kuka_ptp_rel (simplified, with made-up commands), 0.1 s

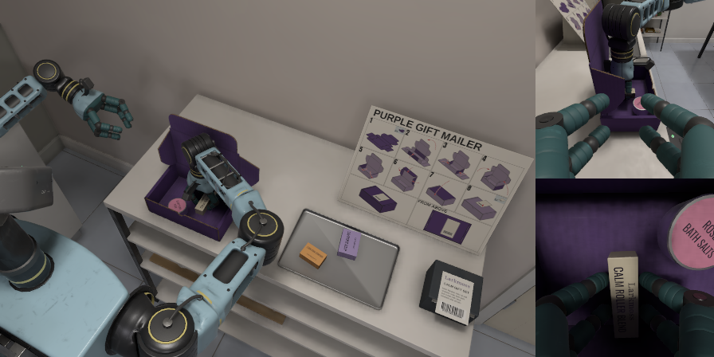R joints 78 13 -88 75 79 -87 -29, 507 -14 23, 0 0 -100, -2 100 0, 28, tips 19 -22 131, 19 22 132, -19 22 131, -19 -21 131. L joints 51 62 -39 87 133 -83 19, 497 221 223, 1 -91 -42, -100 -1 0, 29, tips 19 23 131, 19 -23 131, -19 -23 131, -19 23 131. Torso joints 636. Base. Camera -44 -445 1029, 56 24 -80, 44 -90 3

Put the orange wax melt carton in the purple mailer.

R: PTP_REL {A1 1.74, A2 0.54, A3 1.43, A4 1.26, A5 1.25, A6 -2.29, A7 0.48}
R: GRIP(35.6)
R: SET_thumb({thumb_x 0.0, thumb_y -5.5, thumb_z 0.1})
R: SET_index({index_x 0.0, index_y 5.0, index_z -0.9})
R: SET_middle({middle_x 0.0, middle_y 6.0, middle_z -0.2})
R: SET_ring({ring_x 0.0, ring_y -5.1, ring_z -1.0})
L: GRIP(29.4)
